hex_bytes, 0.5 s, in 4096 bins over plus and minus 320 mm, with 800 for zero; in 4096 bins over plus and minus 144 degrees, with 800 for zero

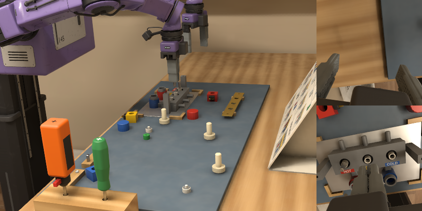R 19 456 1529, -1 100 -1, -32 -1 -95, 6. L 108 422 1797, 0 100 0, -62 0 -78, 94. Base. Camera 558, -2 34 94, 100 7 0

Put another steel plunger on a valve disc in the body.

8007FE818800800800FEE800800800800800800000800800800
